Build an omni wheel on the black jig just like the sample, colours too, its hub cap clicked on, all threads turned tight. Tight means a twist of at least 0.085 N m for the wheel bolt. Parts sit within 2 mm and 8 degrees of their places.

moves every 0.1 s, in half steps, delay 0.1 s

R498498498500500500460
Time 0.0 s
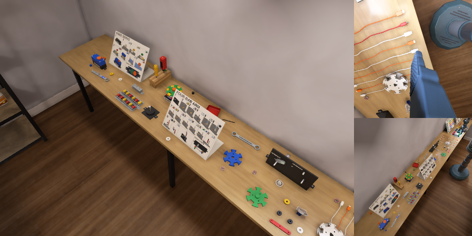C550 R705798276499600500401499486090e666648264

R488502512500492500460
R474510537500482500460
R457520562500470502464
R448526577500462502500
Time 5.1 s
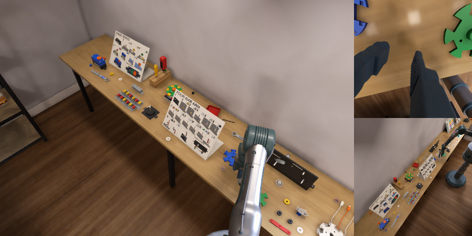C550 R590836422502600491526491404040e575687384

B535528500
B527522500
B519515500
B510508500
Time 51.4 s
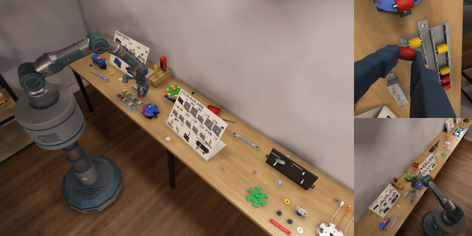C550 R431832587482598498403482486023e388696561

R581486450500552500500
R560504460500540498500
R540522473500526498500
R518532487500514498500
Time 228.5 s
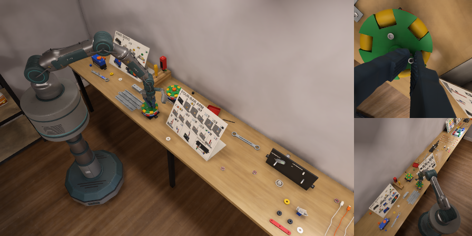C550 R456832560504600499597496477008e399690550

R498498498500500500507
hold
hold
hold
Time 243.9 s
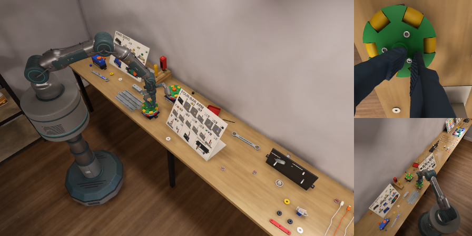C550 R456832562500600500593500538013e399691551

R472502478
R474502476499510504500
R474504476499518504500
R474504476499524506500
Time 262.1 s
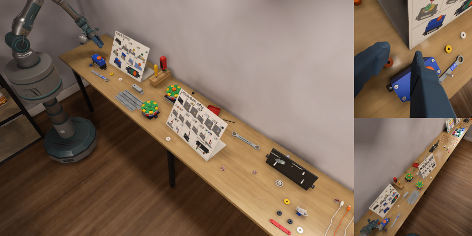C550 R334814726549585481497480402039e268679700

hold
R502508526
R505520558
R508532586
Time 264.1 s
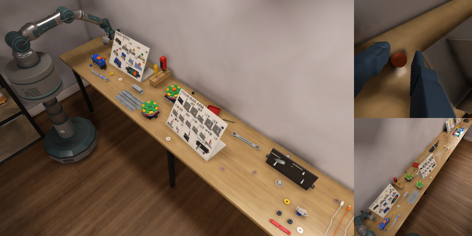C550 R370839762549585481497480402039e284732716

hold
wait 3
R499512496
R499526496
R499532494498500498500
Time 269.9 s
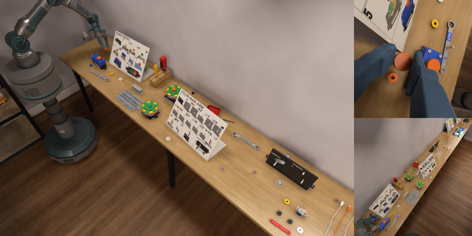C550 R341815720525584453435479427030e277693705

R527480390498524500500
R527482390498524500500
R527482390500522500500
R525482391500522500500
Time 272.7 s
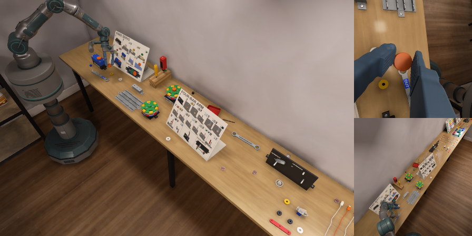C550 R361809652501584446410477464030e299686665

B460473500
B455469500
B450465500
B446463499
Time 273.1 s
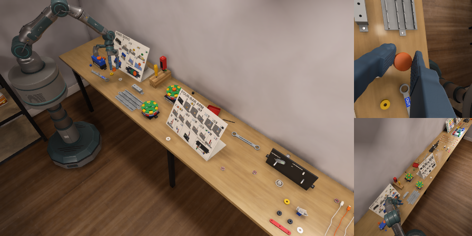C550 R374809638501584446410477464030e312686651

R498498498 B443461499
B440459500
B438457500
B437456500
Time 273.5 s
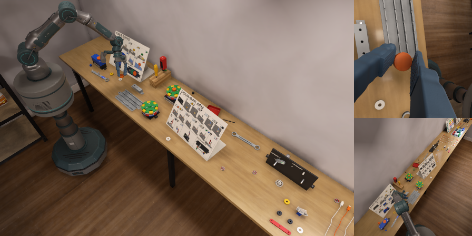C550 R393809618501584446410477464030e330686631

B437457499
B438457500
B440459500
B442460500
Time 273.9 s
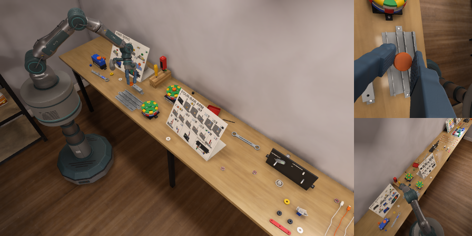C550 R414809595501584446410477464030e351686608

B446463499
B450465499
B455468500
B459472500
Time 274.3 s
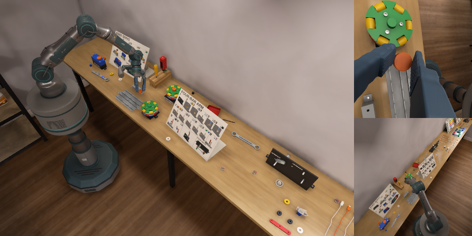C550 R432809574501584446410477464030e369686588

B465477500
B472481500
B480485500
B486490500
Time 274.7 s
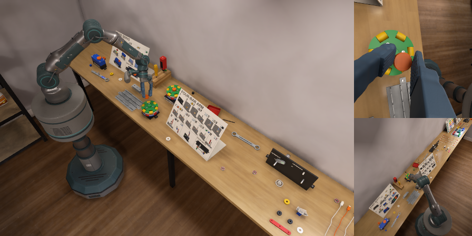C550 R444809561501584446410477464030e381685575

hold
hold
hold
hold
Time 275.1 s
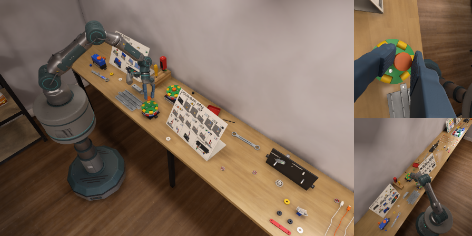C550 R447809558501584446410477464030e384685571

hold
hold
hold
hold
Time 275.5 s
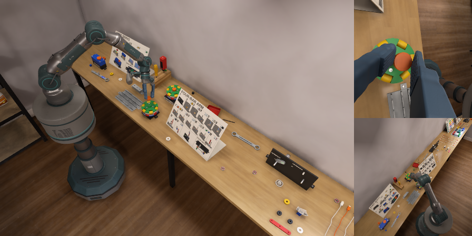C550 R447809558501584446410477464030e384686571

R498522498
R497546496
R497562496
R500556498
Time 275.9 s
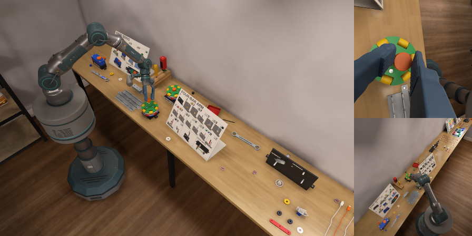C550 R447815558500584445410477464030e386689572

R498544498
R498528498
R498512498
R498502498502500500500
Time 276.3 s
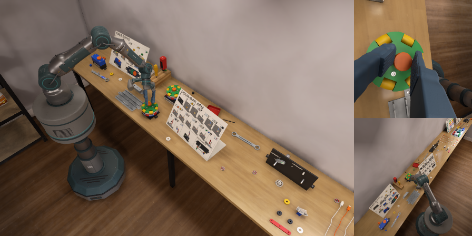C550 R447824558501584446410477464030e390695573

hold
hold
R498502498
R498508498
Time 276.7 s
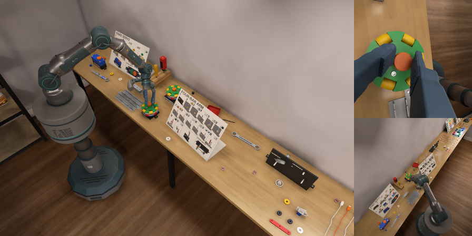C550 R447824558501584446410478464030e390695573

R498512498
R498512498
R498512498
R497512496
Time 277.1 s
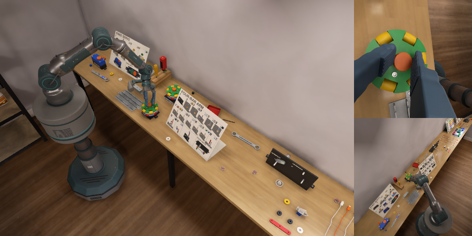C550 R447827558501584446409478464030e391697574

hold
hold
hold
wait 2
R498504498
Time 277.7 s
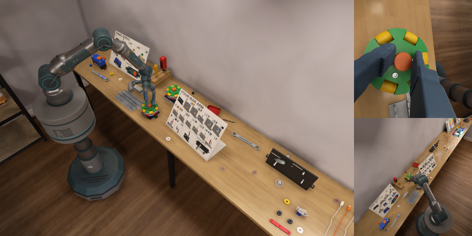C550 R447828558501584446410478464030e391698574

R498512498
R498514498
R497514496
R497516496
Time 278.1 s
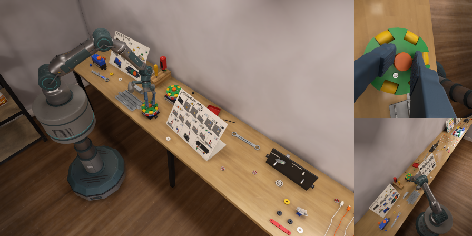C550 R447829558501584446409478464030e391699574

R497514496
R497508496
R497502496
R497494496
R497490496
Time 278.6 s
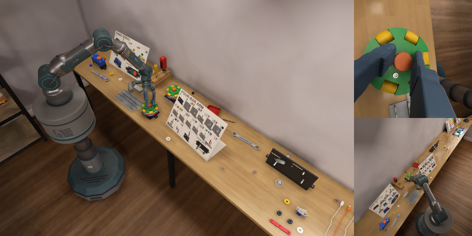C550 R447829558501584446410478464030e391699574

R497488496
hold
hold
hold
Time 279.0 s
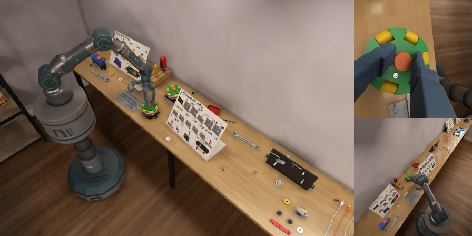C550 R447828558501584446410478464030e391698574

R497496496500496500500
R497500496500494500500
R497502496
R498504498498498500500
hold
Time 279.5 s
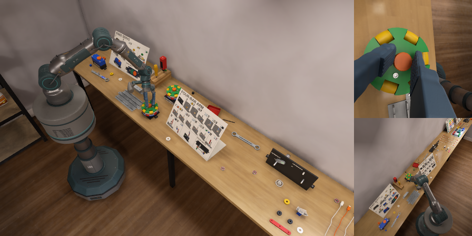C550 R447829558502585447411478461030e391698574

hold
R497500496500500500510
R497500496500500500506
hold
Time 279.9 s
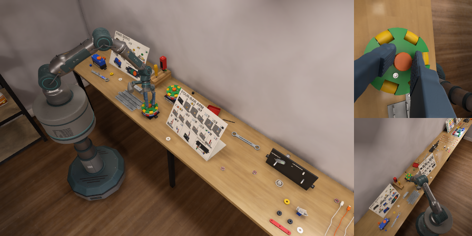C550 R447829558503584446411478461030e391698574

hold
R500496498
R500476498
R498454498
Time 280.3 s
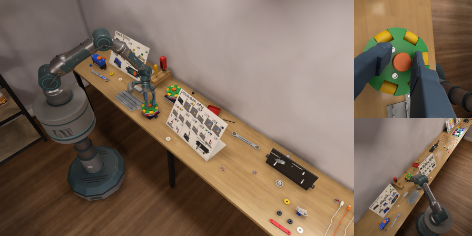C550 R447829558502584446411477461036e391698574

R493432493
R486424486
R478416477
R471414470
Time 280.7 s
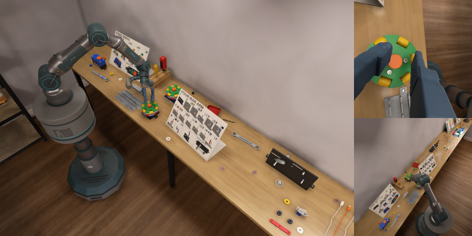C550 R445816557503584446411478461036e387689572

R468420467
R471430468
R476446476
R483458482
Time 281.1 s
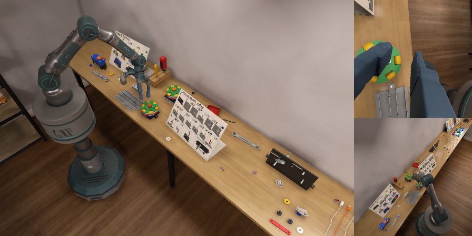C550 R439801551503584446411478460036e378676567

R491478491
R495490495
hold
hold
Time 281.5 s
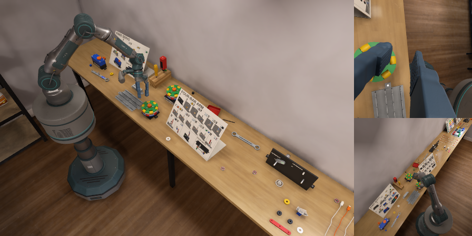C550 R438797549503584446411478461036e375672565

hold
hold
hold
hold
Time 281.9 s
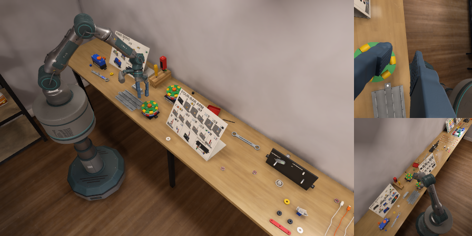C550 R438797549503584446411478461036e375672565

hold
hold
hold
hold
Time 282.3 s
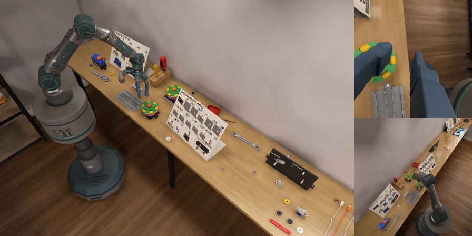C550 R438797549503584446411478461036e375672565

done
